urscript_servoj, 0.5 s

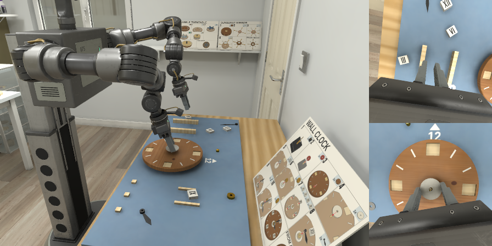R joints 94 16 -115 118 -66 -27 -5, 485 -107 70, 33 8 -94, 24 -97 0, 49. L joints 105 33 -120 123 -63 -19 -8, 506 229 119, 32 -2 -95, -6 -100 0, 19. Torso joints 754. Camera 655 -991 566, -12 91 -40, 99 13 0
servoj([1.6478, 0.2831, -2.0010, 2.0642, -1.1458, -0.4743, -0.0807]) # right
rq_move(142) # right
servoj([1.8364, 0.5772, -2.0959, 2.1383, -1.0910, -0.3336, -0.1420]) # left
rq_move(212) # left
set_torso([0.754])

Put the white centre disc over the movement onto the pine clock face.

servoj([1.6187, 0.2822, -2.0100, 2.0429, -1.1318, -0.4978, -0.1038]) # right
rq_move(165) # right
